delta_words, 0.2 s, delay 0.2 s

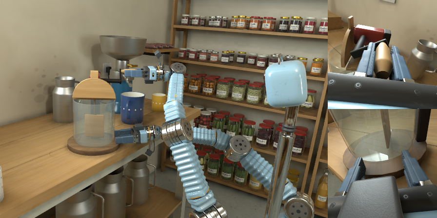R -167 478 1205, -97 9 -22, -23 0 97, 70. L -146 210 1285, -98 3 -18, -18 1 98, 28. Camera 1373, 2 27 96, 100 -7 0

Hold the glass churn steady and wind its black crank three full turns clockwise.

R left 2 down 18 near 1 tipaway 1 tipright 3 L down 66 near 4 tipaway 0 close 4
